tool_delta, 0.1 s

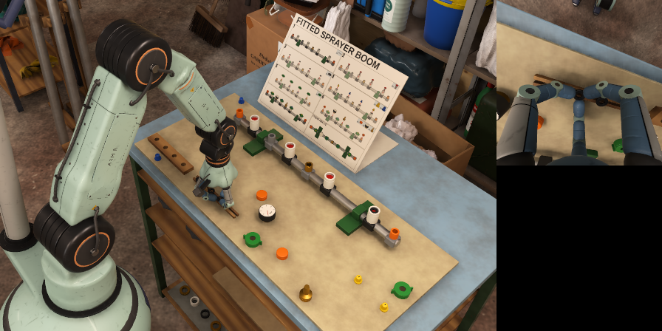R -72 1085 947, 0 100 0, -50 0 87, 15, tips 0 -15 133, 13 8 133, -14 8 133. Base. Camera 1104, 0 71 70, 100 0 0

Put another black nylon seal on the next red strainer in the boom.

R500500500500500500498t500501500i498499500m501500499
